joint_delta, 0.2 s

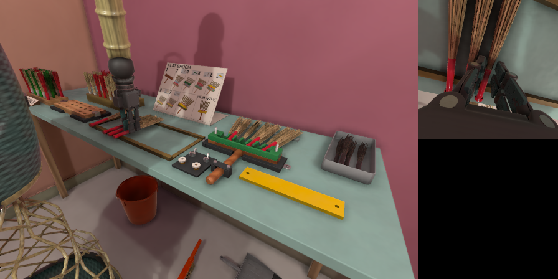R joints 144 -12 31 129 -32 -18 52, 484 47 38, -1 0 -100, 19 -98 0, 23. Torso joints 618. Base. Camera 175 -690 355, 65 62 -45, 70 -72 2

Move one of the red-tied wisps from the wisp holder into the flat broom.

R498497498500500504501500 B500500500
